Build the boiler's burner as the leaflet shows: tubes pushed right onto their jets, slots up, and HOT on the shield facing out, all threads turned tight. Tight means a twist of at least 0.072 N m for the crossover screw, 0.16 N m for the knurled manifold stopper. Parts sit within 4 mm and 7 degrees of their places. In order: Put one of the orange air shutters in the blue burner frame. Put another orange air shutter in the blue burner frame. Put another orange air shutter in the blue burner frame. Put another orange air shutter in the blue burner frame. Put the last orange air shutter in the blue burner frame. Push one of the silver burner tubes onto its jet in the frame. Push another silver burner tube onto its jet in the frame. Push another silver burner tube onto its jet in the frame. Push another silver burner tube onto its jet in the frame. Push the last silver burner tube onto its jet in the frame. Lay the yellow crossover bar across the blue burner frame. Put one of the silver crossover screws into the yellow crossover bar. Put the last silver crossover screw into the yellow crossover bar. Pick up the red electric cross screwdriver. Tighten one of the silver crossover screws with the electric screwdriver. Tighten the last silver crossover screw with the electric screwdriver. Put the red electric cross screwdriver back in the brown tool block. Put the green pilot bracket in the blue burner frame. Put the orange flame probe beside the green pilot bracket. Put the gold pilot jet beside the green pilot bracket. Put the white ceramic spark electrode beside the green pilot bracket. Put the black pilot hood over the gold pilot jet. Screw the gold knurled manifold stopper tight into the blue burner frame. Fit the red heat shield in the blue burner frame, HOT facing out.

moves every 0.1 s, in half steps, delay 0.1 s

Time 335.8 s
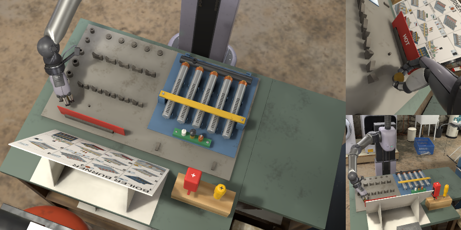C567 R421825400500600500527500404022t513521604i520555605m505556605r491534555e446761484

Ri499496499m500495499r500500497
R504492501t500511498i499495499m500494499
R504484501t500513497i499493498m500493498r500500498
R504472501r500500498
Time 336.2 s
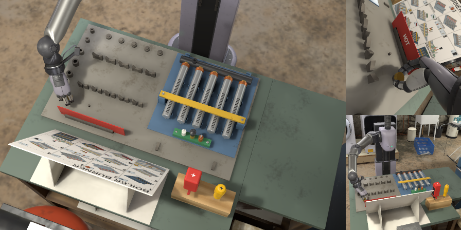C567 R421825400500600500527500404021t513522604i520555605m505556605r491534552e446760484

R502458501t501515496i499492498m500491497r500500498
R504440501r500500498
R505428504500496500500t501516496r500501498e489472516
R517422507500488500500r500501498e488470519
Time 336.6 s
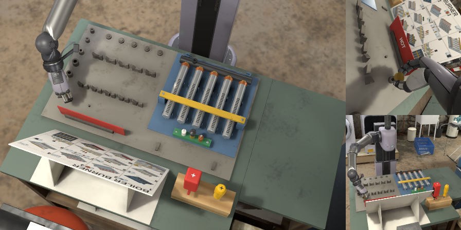C567 R421817400500600500527500404020t512522604i520554605m506556605r491534550e445756486

R534426512500476500500t502517495m499491496r500501498e488472521
R557442519500458500500e489474522
R580460526500440500500t502518494m499490496r500501499
R599476531500424500500r500501499
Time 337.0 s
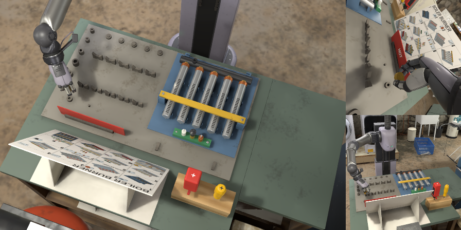C567 R428808402500600500545500411020t513523604i520554605m505555605r491535548e443752489

R611488534500416500500t501520493i499491497m500490496r500501499
R617494536500410500500i499490497m500489496
R618496537501408498500
R620498537501408498500
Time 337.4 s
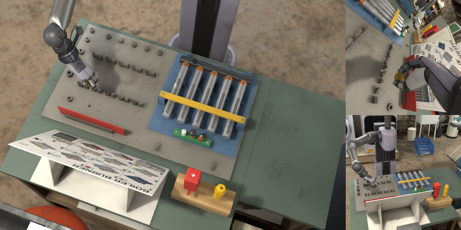C567 R445806407499600500581500441019t513523604i520554605m504556605r491536547e443751490

R620498537501408498500
R620498539501408498500
R620498539500408500500
R620498539500408500500e524502461
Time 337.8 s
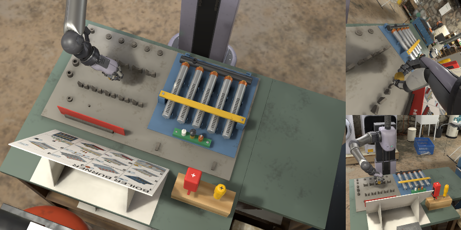C567 R464806413500600500599500488019t513523604i520554605m504556605r491536547e445750486

R620498537500408500500e529502457
R618498537502408501500e535504452
R618498537502408501500
R618498539502408501500
